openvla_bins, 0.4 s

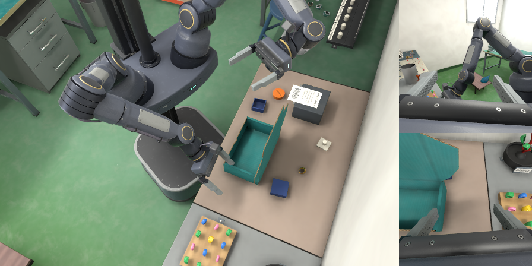R 83 145 1137, 64 63 44, -37 76 -54, 110. L 125 -167 951, -86 51 -8, -46 -69 55, 110. Base. Camera 1179, -10 -50 -86

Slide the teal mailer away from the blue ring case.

154 105 149 144 144 133 255 128 128 128 128 128 128 255 128 128 128
